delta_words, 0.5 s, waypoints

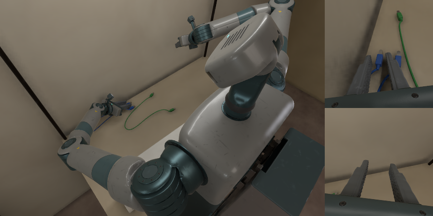R 108 663 991, -28 67 69, 94 3 35, 46. L -226 980 819, 46 58 67, 82 0 -57, 31. Base. Camera 997, 0 78 63, 100 0 0

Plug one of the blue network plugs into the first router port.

R right 0 L near 1 tipaway 0 close 31 B500500500
